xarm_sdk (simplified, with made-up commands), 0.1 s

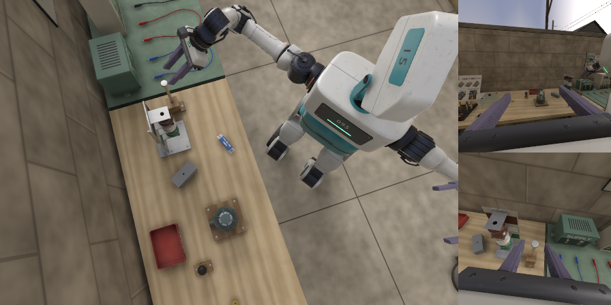R 391 -580 285, 58 -38 -72, -54 -84 0, 52. L 275 333 400, 73 -68 -8, -66 -73 16, 128. Base. Camera 652 -113 1114, -20 -15 -97, -63 78 1
right.set_servo_cartesian([390.8, -580.2, 285.3, 179.6, -43.9, -32.7])
right.set_gripper_position(345)
left.set_servo_cartesian([275.1, 333.1, 399.9, 117.2, -79.5, 20.2])
left.set_gripper_position(850)
base.move(0.0, 0.0, 0.0)

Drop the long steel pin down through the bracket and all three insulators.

right.set_servo_cartesian([392.1, -584.2, 282.3, 179.4, -44.1, -32.6])
left.set_servo_cartesian([275.0, 333.2, 400.0, 117.3, -79.5, 20.2])
